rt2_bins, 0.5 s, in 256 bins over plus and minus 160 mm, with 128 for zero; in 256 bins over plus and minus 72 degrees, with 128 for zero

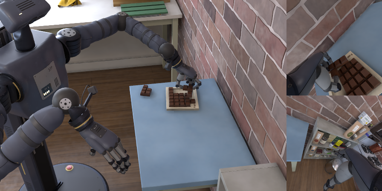R 555 -266 270, 0 0 -100, 100 0 0, 96, tips 15 -12 123, 21 106 124, 4 106 125, -13 107 122, -28 104 102. L 558 442 51, 0 -3 -100, -97 -26 0, 28, tips 17 -18 107, 17 -77 108, 6 -45 62, -10 -43 56, -22 -41 51. Camera 975 -846 1022, -37 71 -60, 90 43 -4

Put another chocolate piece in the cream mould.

0 128 128 128 128 128 128 0 128 128 128 128 128 128 128 128 128 128 128 128 128 128 128 128 147 114 128 128 140 222 128 128 128 128 128 128 128 128 128 128 128 128 128 128 128
